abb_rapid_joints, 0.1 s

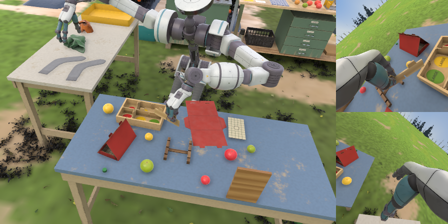R joints 33 107 20 100 101 -71 16, 643 -559 419, 0 0 -100, 100 0 0, 119, tips 21 -14 152, 30 130 154, 6 130 155. L joints 123 52 -88 113 64 -67 49, 761 147 160, 2 1 -100, -95 30 -1, 0, tips 22 -47 153, 30 -67 154, 5 -66 155. Torso joints 368. Base. Camera 1735 455 1074, -71 -25 -65, -38 92 6
T_ROB_R: MoveAbsJ [32.6,106.9,20.4,100.2,101.0,-71.4,16.5], vmax, fine, tool0;
T_ROB_R: g_MoveTo 119.0;
T_ROB_R: Set_thumb [21.3,-13.6,151.9];
T_ROB_R: Set_index [30.0,129.6,153.6];
T_ROB_R: Set_middle [5.7,130.3,154.5];
T_ROB_L: MoveAbsJ [123.3,52.0,-87.8,112.9,63.8,-66.7,48.6], vmax, fine, tool0;
T_ROB_L: g_MoveTo 0.0;
T_ROB_L: Set_thumb [21.5,-47.2,153.1];
T_ROB_L: Set_index [30.0,-67.0,154.2];
T_ROB_L: Set_middle [5.4,-65.9,154.8];
Set_torso [367.5];
Set_base [0.0,0.0,0.0];

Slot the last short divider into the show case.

T_ROB_R: MoveAbsJ [32.9,107.3,20.9,99.7,101.6,-71.7,16.2], vmax, fine, tool0;
T_ROB_L: MoveAbsJ [125.1,51.1,-88.6,112.6,68.8,-62.3,40.1], vmax, fine, tool0;
T_ROB_L: Set_thumb [22.5,-60.3,149.0];
T_ROB_L: Set_index [29.6,-59.2,151.3];
T_ROB_L: Set_middle [6.2,-60.3,152.3];
Set_torso [360.7];
